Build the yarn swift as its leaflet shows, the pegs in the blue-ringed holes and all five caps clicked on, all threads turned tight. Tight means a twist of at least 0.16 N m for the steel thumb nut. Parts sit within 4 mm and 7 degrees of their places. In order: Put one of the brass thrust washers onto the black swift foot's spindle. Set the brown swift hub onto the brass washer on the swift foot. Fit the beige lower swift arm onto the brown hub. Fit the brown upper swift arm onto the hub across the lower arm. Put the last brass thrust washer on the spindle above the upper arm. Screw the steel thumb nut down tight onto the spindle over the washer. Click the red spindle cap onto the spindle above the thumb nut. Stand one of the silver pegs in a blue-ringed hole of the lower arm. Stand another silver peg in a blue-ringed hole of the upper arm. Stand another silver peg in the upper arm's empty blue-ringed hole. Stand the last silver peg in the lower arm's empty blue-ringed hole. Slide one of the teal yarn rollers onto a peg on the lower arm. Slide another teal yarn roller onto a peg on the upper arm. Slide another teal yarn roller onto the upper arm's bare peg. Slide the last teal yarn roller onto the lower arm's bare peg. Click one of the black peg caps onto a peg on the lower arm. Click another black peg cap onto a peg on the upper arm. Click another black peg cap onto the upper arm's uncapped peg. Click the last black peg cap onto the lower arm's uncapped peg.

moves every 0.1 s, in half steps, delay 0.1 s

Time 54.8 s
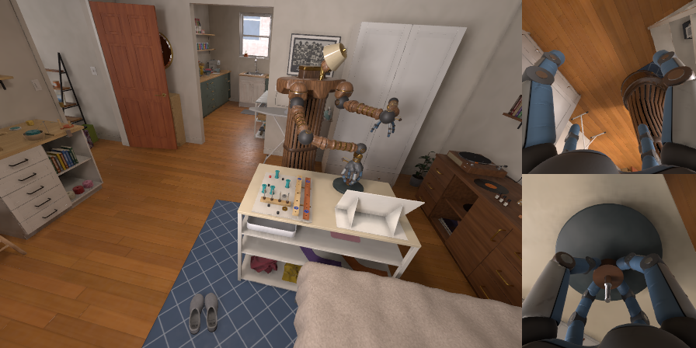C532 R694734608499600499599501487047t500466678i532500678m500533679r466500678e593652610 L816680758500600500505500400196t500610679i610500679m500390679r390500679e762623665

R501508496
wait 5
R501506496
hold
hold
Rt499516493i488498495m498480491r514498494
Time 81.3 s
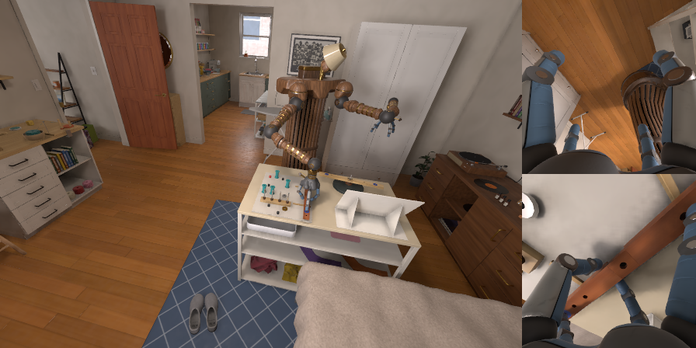C532 R599741557500600500598500478039t500471679i646500658m500530679r354500658e532649625 L816679758500600500505500400196t500610679i610500679m500390679r390500679e762623665

Rt500505500m500495500
Rt500505497i499500501m500492496
Rt500516491i494500505m500476487r503500503
R501506496t500525484i492500506m500463475r507500506
Rt500528483i492500506m500461473r509500508
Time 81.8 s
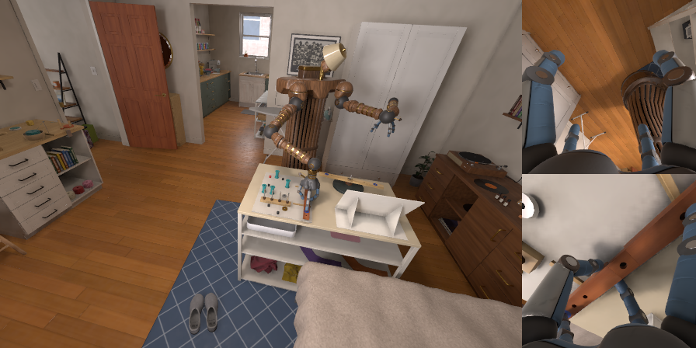C532 R599742557500600500598500478034t500473678i643500660m500527678r356500659e532649625 L816679758500600500505500400196t500610679i610500679m500390679r390500679e762623665

Ri492500506m500461473r508500507
Ri492500506r510500507
Rr511500508
Rr508500506
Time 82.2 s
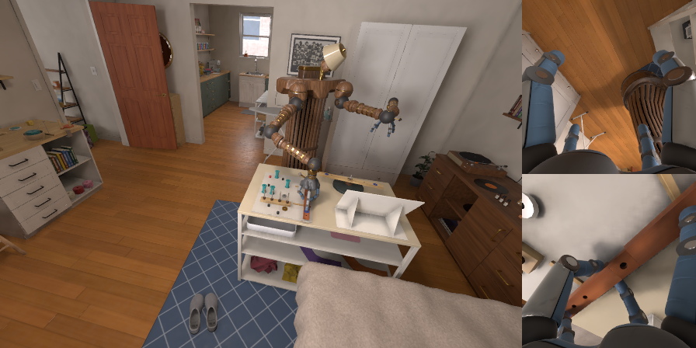C532 R599742557500600500598500478033t500474678i640500662m500527678r359500662e531649625 L816679758500600500505500400196t500610679i610500679m500390679r390500679e762623665

hold
R501500496
R501486496
R503466497
R511444500
